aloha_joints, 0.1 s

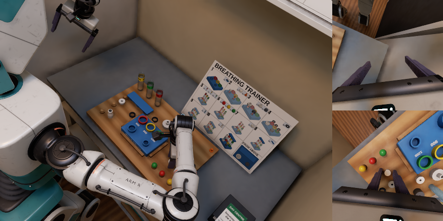R joints 97 83 -108 114 -94 79 -92, 370 -413 42, 0 0 -100, 84 54 0, 39. L joints 139 8 -137 82 -48 95 -116, 455 194 271, -12 44 -89, -30 84 45, 128. Torso joints 333. Base. Camera -121 -554 993, 57 25 -78, 55 -82 14
[2.418, 0.140, -2.394, 1.436, -0.831, 1.661, -2.028, 1.00, 1.688, 1.448, -1.885, 1.983, -1.638, 1.387, -1.599, 0.30, 0.333, 0.000, 0.000, 0.000]

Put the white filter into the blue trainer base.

[2.418, 0.140, -2.394, 1.436, -0.831, 1.661, -2.028, 1.00, 1.688, 1.449, -1.884, 1.982, -1.637, 1.387, -1.600, 0.15, 0.333, 0.000, 0.000, 0.000]
